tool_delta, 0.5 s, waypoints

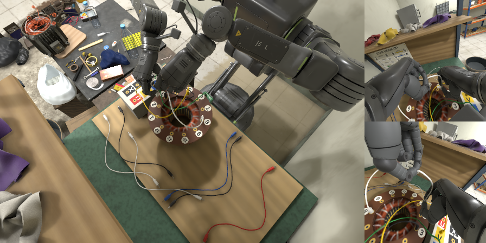R -104 562 332, 24 90 -37, -60 -16 -79, 1, tips 18 34 107, 19 56 109, 6 45 63, -10 43 56, -22 42 51. L -69 476 309, -40 91 8, 56 17 81, 0, tips 18 -40 107, 20 -51 108, 6 -45 63, -10 -43 56, -22 -42 51. Base. Camera 832, -2 93 37, 100 2 0

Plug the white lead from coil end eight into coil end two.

R479497539530503479499t501509495i502491494m500500500r500500500l500500501 L487503544490505524501t501483488i503516488m500500500r500500500l500500500 B500500500
